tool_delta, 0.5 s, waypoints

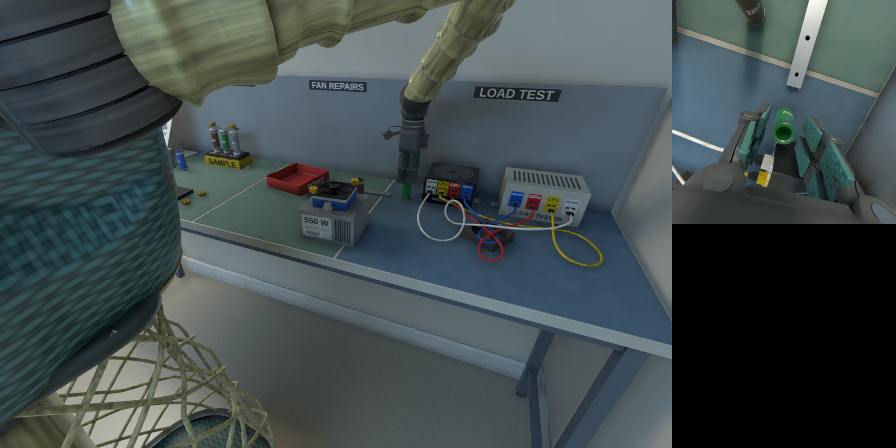R 218 385 961, 0 100 -1, 41 1 91, 44. Base. Camera 1318, -1 50 86, 100 2 0

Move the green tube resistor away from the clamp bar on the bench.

R500500508500500500500 B500500500
